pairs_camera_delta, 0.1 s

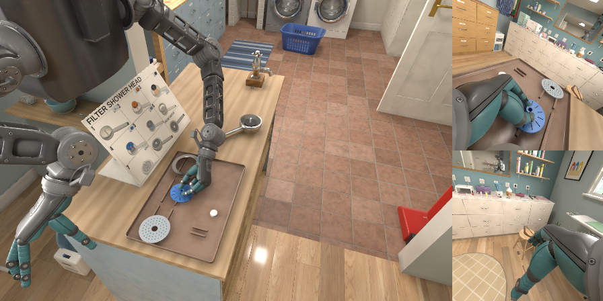R -321 213 524, 20 90 38, -79 38 -48, 96, tips 15 -12 123, 21 106 124, 4 106 125, -13 107 122. L -149 138 949, -75 64 17, -48 -70 53, 5, tips 15 -32 124, 16 -60 126, 6 -44 67, -10 -41 60. Base. Camera 784, 0 -72 -69

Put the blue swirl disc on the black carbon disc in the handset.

L: position x=+3 y=-14 z=-10 grip=-5 thumb thumb_x=+0 thumb_y=-4 thumb_z=-1 index index_x=+1 index_y=+4 index_z=-1 middle middle_x=+0 middle_y=+0 middle_z=+0 ring ring_x=+0 ring_y=+0 ring_z=+0 | base forward=+0 left=+0 turn_left=+0.0
